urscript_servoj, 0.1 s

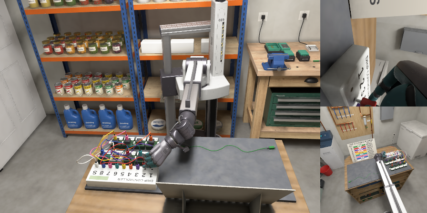R joints 15 93 266 -56 -59 1, 817 -382 85, -29 -77 -56, 94 -35 0, 0, tips 16 40 121, 16 62 122, 7 33 70, -8 29 63, -17 31 56. Torso joints 555. Base. Camera 1678 -334 925, -84 4 -54, 9 99 -7
servoj([0.2672, 1.6190, 0.266, -0.9781, -1.0278, 0.0099])
rq_move(255)
set_thumb([0.016, 0.040, 0.121])
set_index([0.016, 0.062, 0.122])
set_middle([0.007, 0.033, 0.070])
set_ring([-0.008, 0.029, 0.063])
set_little([-0.017, 0.031, 0.056])
set_torso([0.555])
set_base([0.000, 0.000, 0.0000])

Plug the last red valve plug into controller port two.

servoj([0.2663, 1.6128, 0.265, -0.9852, -1.0250, 0.0163])
set_thumb([0.018, 0.055, 0.114])
set_index([0.018, 0.045, 0.117])
set_middle([0.007, 0.033, 0.069])
set_ring([-0.008, 0.029, 0.062])
set_little([-0.017, 0.031, 0.057])
set_base([0.000, 0.000, 0.0001])
